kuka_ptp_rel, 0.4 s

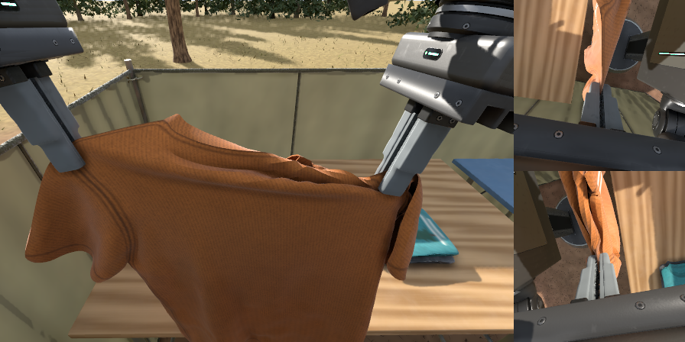R joints 153 32 -98 119 -63 63 -73, 321 -135 1256, -8 21 -97, 100 0 -8, 4. L joints 155 32 -99 113 -75 67 -87, 323 160 1286, -9 -20 -97, -100 2 8, 2. Torso joints 687. Base. Head -1 36. Camera 138 -1 1399, 81 -2 -59, -2 -100 0

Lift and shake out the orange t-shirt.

R: PTP_REL {A1 0.04, A2 -0.09, A3 -0.16, A4 0.11, A5 0.06, A6 -0.08, A7 0.03}
R: GRIP(5.7)
L: PTP_REL {A1 0.14, A2 0.10, A3 -0.34, A4 0.33, A5 0.81, A6 -0.06, A7 0.57}
L: GRIP(0.0)
SET_torso({t1 -33.9})
